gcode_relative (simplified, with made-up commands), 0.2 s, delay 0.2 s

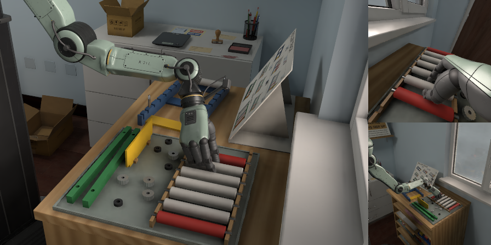R 761 90 35, 41 12 -91, 27 -96 0, 13, tips 20 34 148, 21 79 150, 8 53 89, -13 49 80. Base. Camera 1153 -718 668, -45 74 -49, 84 54 4

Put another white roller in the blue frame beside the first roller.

G91 G1 X0.4 Y0.9 Z-1.1 A0.0 B0.0 C0.0 S8.2
M100 (thumb) 0.4 7.1 -1.7
M100 (index) 1.1 -5.5 -2.0
M100 (ring) 0.0 -0.2 -1.0
